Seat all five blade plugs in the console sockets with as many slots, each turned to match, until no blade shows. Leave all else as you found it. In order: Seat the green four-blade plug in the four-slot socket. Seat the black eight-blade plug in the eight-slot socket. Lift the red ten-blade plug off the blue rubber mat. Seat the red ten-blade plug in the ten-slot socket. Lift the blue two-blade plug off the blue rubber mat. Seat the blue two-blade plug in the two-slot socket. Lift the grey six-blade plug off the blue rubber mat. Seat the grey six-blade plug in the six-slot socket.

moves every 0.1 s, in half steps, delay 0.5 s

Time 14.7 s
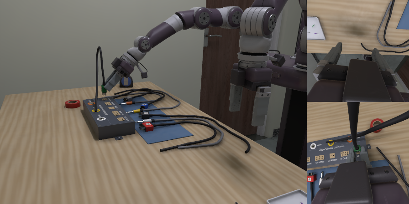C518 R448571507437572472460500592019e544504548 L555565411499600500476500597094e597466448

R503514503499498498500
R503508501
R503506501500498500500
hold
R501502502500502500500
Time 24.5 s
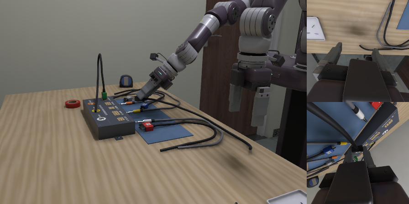C518 R481574487429569488463449422032e568500535 L555565411500600500476500597094e597466448

R469484519425568477500
R467486519426568475500e479514517 Le496502500
R466486517428568474500e476516516
R465488515430568473500
R465490515432566475500
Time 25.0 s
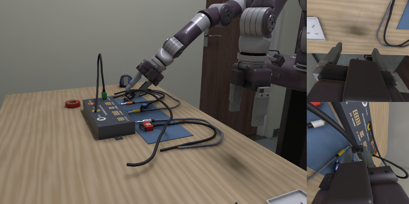C518 R472571491432571482427432504032e563501539 L555565411500600500476500597094e597466448

R461500509445554478500
R457512499459540483500
R459518494477522492500e463546493
R467516491490508497500e470538490
R483508496498502501500
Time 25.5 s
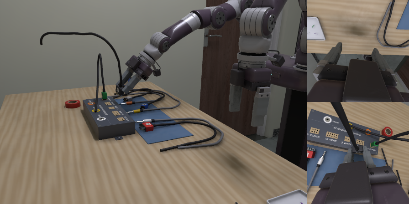C518 R464568495436573476440472575032e558504543 L555565411500600500476500597094e597466448

hold
hold
hold
hold
hold
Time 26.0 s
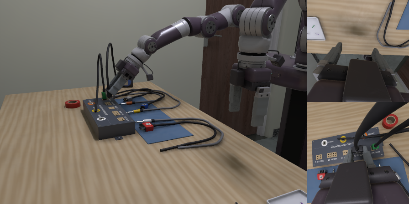C518 R453572494438574473460501592032e549514542 L555565411500600500476500597094e597465448

hold
hold
hold
hold
hold
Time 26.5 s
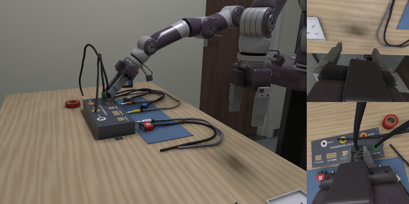C518 R453572494438574473460500592032e549514542 L555565411500600500476500597094e597465448

hold
hold
hold
hold
hold
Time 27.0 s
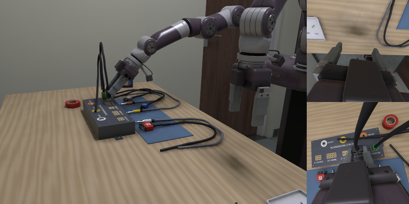C518 R453572494438574473460500592032e549514542 L555565411500600500476500597094e597465448

hold
hold
hold
hold
hold
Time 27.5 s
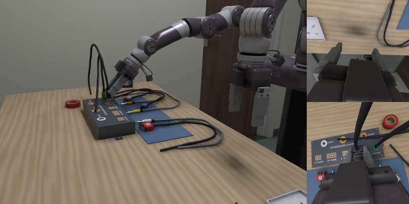C518 R453572494438574473460500592032e549514542 L555565411500600500476500597094e597465448

hold
hold
hold
hold
hold
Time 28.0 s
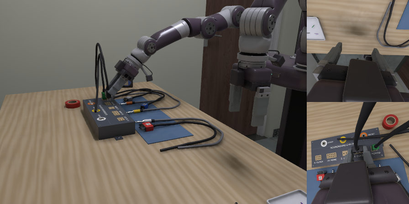C518 R453572494438574473460500592032e549514542 L555565411500600500476500597094e597465448

hold
hold
hold
hold
hold
